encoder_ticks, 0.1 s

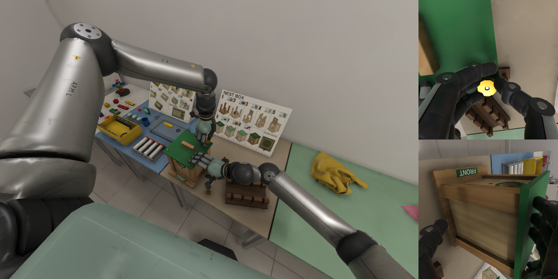R joints 37 21 -64 106 -42 -26 50, 440 179 142, 17 80 -57, 11 56 82, 109, tips 0 -64 145, 23 63 147, 0 63 146, -23 63 147. L joints 113 29 -126 97 -64 16 -51, 559 194 205, 0 1 -100, 90 -44 0, 17, tips 0 17 144, 23 2 143, 0 -18 147, -23 -12 146. Torso joints 804. Base. Head 20 48. Camera 128 25 729, 63 22 -75, 34 -94 0
2469,2284,1323,3253,1569,1751,2620,109,0,-64,145,23,63,147,0,63,146,-23,63,147,3330,2383,618,3148,1320,2233,1469,17,0,17,144,23,2,143,0,-18,147,-23,-12,146,804,0,0,2048,2271,2597

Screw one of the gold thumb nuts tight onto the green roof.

2476,2277,1315,3239,1549,1736,2632,94,0,-64,144,23,45,149,0,49,149,-23,52,149,3328,2384,620,3148,1319,2232,1383,1,0,1,138,23,1,143,0,-8,143,-23,-3,142,804,0,0,2048,2272,2597
